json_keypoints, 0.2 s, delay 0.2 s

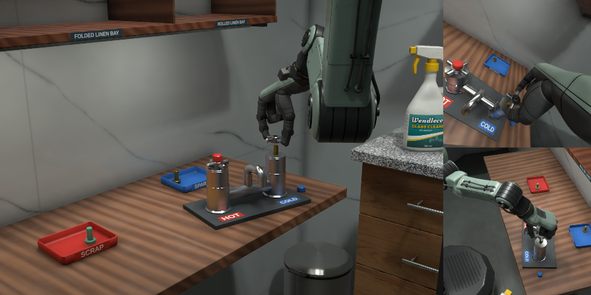R 394 -446 166, 0 0 -100, 90 -43 0, 33, tips 21 21 149, 21 91 150, 8 54 76, -13 51 68. Camera -122 720 517, 48 -83 -29, -87 -49 -1
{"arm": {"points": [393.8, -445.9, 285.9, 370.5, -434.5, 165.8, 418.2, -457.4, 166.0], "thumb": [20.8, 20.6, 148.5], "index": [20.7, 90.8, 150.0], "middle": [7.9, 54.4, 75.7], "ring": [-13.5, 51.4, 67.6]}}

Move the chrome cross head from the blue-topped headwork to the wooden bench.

{"arm": {"points": [401.1, -450.1, 287.3, 384.6, -441.9, 167.2, 418.5, -458.2, 167.3], "thumb": [23.1, 52.6, 141.5], "index": [23.7, 59.8, 141.9], "middle": [7.9, 53.6, 76.4], "ring": [-13.4, 50.6, 68.1]}}
